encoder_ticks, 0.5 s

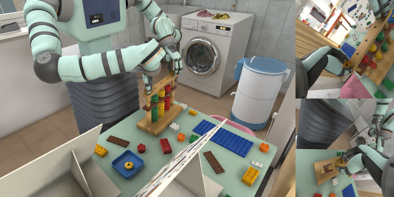R joints 57 37 -50 89 132 -106 -41, 419 -75 931, 0 -1 -100, -64 77 0, 18, tips 12 23 104, 21 55 105, 6 52 104. L joints 31 34 -41 131 59 -121 94, 396 111 929, 0 2 -100, -99 15 0, 19, tips 13 -23 104, 20 -55 105, 4 -54 105. Torso joints 293. Base. Camera 864 -548 1320, -58 60 -55, 74 68 -3
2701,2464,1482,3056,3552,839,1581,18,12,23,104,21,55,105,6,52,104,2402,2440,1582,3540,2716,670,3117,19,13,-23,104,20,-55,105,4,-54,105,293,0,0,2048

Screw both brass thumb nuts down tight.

2551,2563,1537,3353,3032,1162,2242,3,15,39,99,19,48,103,5,46,102,2463,2605,1617,3410,3080,1124,2183,4,15,-40,99,19,-48,103,4,-46,102,293,0,0,2048
